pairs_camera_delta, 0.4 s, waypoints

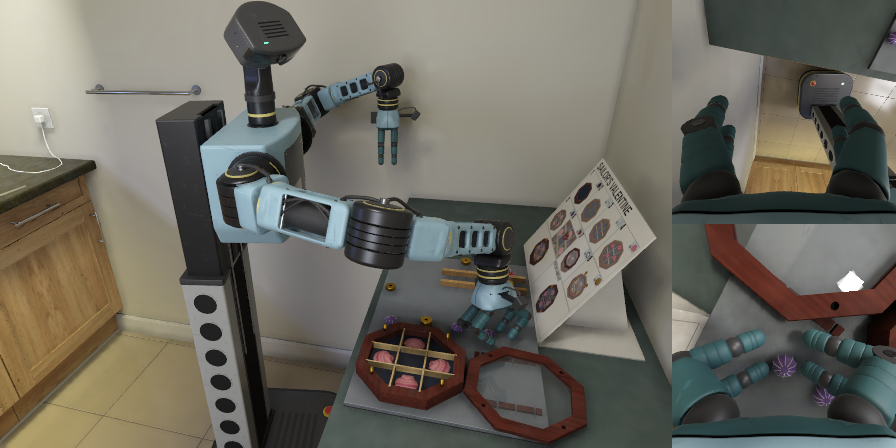R 322 238 954, 12 97 23, -94 18 -28, 31, tips 19 -24 109, 19 24 109, -19 24 109, -19 -24 109. L 154 -210 1405, 4 89 44, -11 45 -89, 112, tips 19 66 131, 19 -66 131, -19 -66 131, -19 66 131. Base. Camera 662, -4 -90 -44

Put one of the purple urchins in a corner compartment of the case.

R: position x=-1 y=+6 z=+3 rotation rx=+0.0 ry=+0.0 rz=-0.1 grip=-1 thumb thumb_x=+0 thumb_y=+1 thumb_z=-1 index index_x=+0 index_y=-1 index_z=+0 middle middle_x=+0 middle_y=+0 middle_z=+0 ring ring_x=+0 ring_y=-1 ring_z=+1 | L: position x=+0 y=+0 z=+0 grip=-1 thumb thumb_x=+0 thumb_y=+0 thumb_z=+0 index index_x=+0 index_y=+0 index_z=+1 ring ring_x=+0 ring_y=+0 ring_z=+0 | base forward=+0 left=+0 turn_left=+0.0
